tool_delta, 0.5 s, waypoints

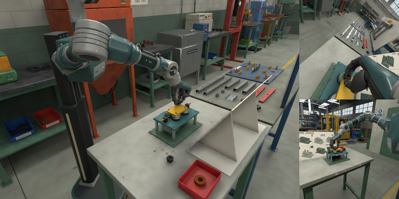R 128 426 794, -1 100 2, 75 0 66, 19, tips 13 29 124, 24 62 125, 7 63 125, -10 42 56, -22 41 51. Base. Camera 566, -1 46 89, 100 3 0

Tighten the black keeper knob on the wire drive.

R502500499501500550485t506527490i497488496m499488495r499500499l500501499 B500500500
